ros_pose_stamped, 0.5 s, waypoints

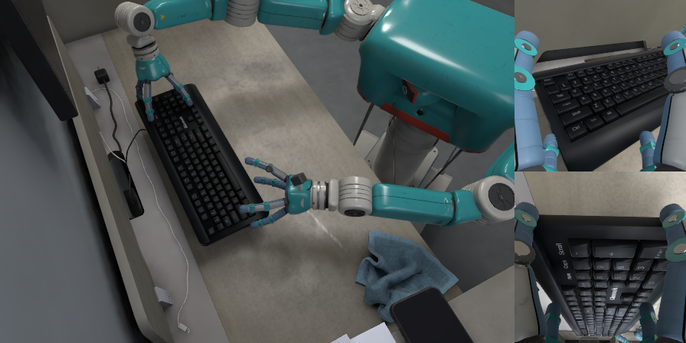R 585 -538 842, 14 30 -94, -36 90 24, 126, tips 0 -73 123, 72 0 123, 0 72 123, -72 0 123. L 681 -179 878, 49 -86 -15, -45 -40 80, 126, tips 0 73 123, 73 0 123, 0 -76 121, -73 0 123. Camera 1003 77 1642, -42 -31 -85, -60 80 0
right_pose: {position: {x: 0.5853, y: -0.5380, z: 0.8418}, orientation: {x: -0.173, y: 0.970, z: 0.139, w: 0.098}}
right_gripper: {position: 0.1261}
right_thumb: {thumb_x: 0.0000, thumb_y: -0.0731, thumb_z: 0.1230}
right_index: {index_x: 0.0715, index_y: 0.0000, index_z: 0.1234}
right_middle: {middle_x: 0.0000, middle_y: 0.0724, middle_z: 0.1233}
right_ring: {ring_x: -0.0724, ring_y: 0.0000, ring_z: 0.1233}
left_pose: {position: {x: 0.6814, y: -0.1792, z: 0.8783}, orientation: {x: 0.757, y: -0.043, z: 0.355, w: 0.546}}
left_gripper: {position: 0.1261}
left_thumb: {thumb_x: 0.0000, thumb_y: 0.0726, thumb_z: 0.1232}
left_index: {index_x: 0.0728, index_y: 0.0000, index_z: 0.1231}
left_middle: {middle_x: 0.0000, middle_y: -0.0764, middle_z: 0.1215}
left_ring: {ring_x: -0.0728, ring_y: 0.0000, ring_z: 0.1231}

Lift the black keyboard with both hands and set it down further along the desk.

right_pose: {position: {x: 0.5383, y: -0.6126, z: 0.8358}, orientation: {x: -0.190, y: 0.966, z: 0.143, w: 0.099}}
right_gripper: {position: 0.1164}
right_thumb: {thumb_x: 0.0000, thumb_y: -0.0438, thumb_z: 0.1278}
right_index: {index_x: 0.0518, index_y: 0.0000, index_z: 0.1289}
left_pose: {position: {x: 0.6137, y: -0.2778, z: 0.8762}, orientation: {x: 0.729, y: -0.068, z: 0.334, w: 0.593}}
left_gripper: {position: 0.1209}
left_thumb: {thumb_x: 0.0000, thumb_y: 0.0727, thumb_z: 0.1231}
left_middle: {middle_x: 0.0000, middle_y: -0.0295, middle_z: 0.1285}
